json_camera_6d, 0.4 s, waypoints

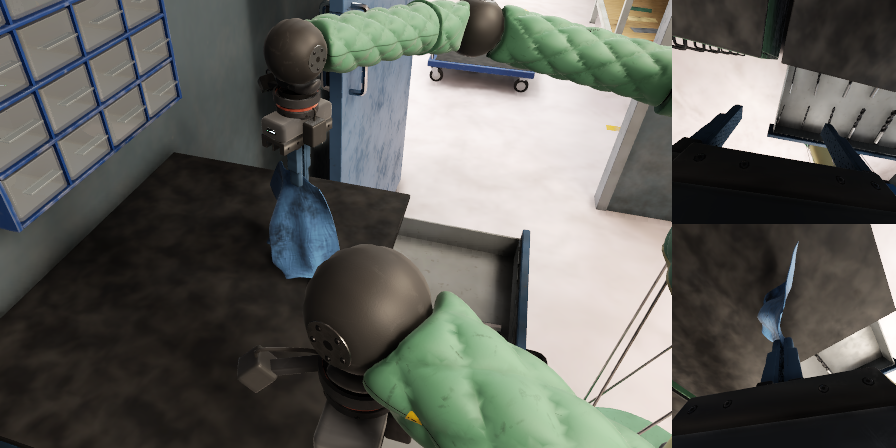R -60 -78 872, -2 78 63, 63 -48 61, 3. L 21 220 496, 0 78 63, 29 -60 74, 110. Camera 755, 1 -78 -63
{"right": {"position": [-0.060, -0.078, 0.872], "rotation": [-0.774, -0.407, 0.485, 0.633, -0.478, 0.610], "gripper": 0.003}, "left": {"position": [0.021, 0.220, 0.496], "rotation": [-0.956, -0.188, 0.227, 0.294, -0.601, 0.743], "gripper": 0.110}}

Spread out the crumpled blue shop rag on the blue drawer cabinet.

{"right": {"position": [0.017, -0.109, 0.836], "rotation": [-0.999, -0.029, -0.021, 0.003, -0.660, 0.751], "gripper": 0.005}, "left": {"position": [0.021, 0.219, 0.495], "rotation": [-0.956, -0.189, 0.226, 0.294, -0.600, 0.744], "gripper": 0.110}}
